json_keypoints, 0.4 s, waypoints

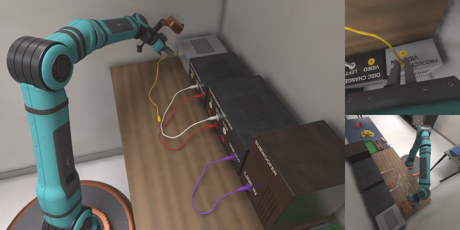R 447 699 887, 67 17 -72, -24 97 0, 11. Camera 435 -369 1580, 1 69 -72, 100 -2 0
{"arm": {"points": [366.7, 678.6, 974.2, 450.9, 683.7, 887.4, 443.4, 713.9, 887.5]}}

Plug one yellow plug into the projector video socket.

{"arm": {"points": [372.1, 678.1, 939.5, 454.7, 689.0, 852.5, 449.7, 708.4, 852.5]}}
